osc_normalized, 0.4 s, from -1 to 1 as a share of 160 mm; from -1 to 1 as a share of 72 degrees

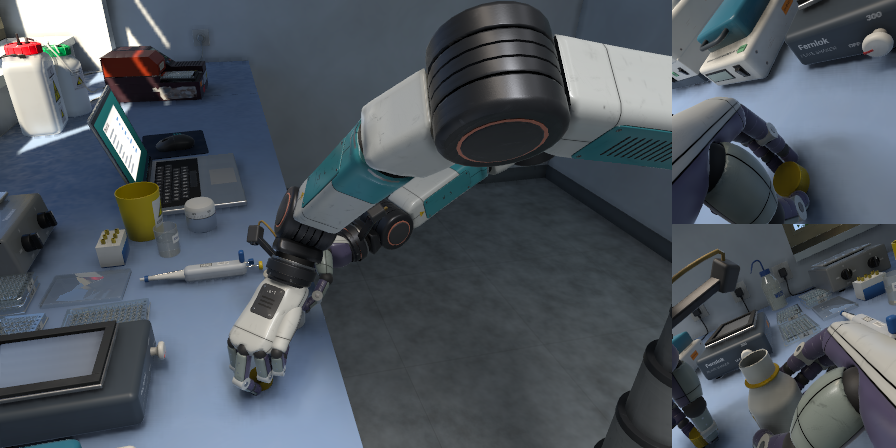R 556 359 48, -18 89 -42, 95 27 14, 44, tips 15 15 122, 21 76 123, 4 71 123, -12 68 120, -27 76 107. L 510 481 17, 0 0 -100, 4 -100 0, 25, tips 15 -27 121, 24 -66 123, 6 -67 123, -8 -31 75, -18 -32 67. Camera 160 827 509, 48 -73 -48, -84 -55 -1

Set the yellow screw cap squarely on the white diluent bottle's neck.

[0.000, 0.000, 0.000, 0.000, 0.000, 0.000, 0.46, 0.007, 0.100, -0.018, -0.001, -0.060, -0.006, 0.000, -0.023, -0.007, 0.000, -0.012, -0.005, 0.000, -0.025, -0.003, 0.000, 0.000, 0.000, 0.000, 0.000, 0.000, 0.80, 0.004, -0.022, -0.001, 0.003, 0.018, -0.003, 0.000, 0.016, -0.004, 0.002, 0.008, -0.030, 0.003, 0.007, -0.033]
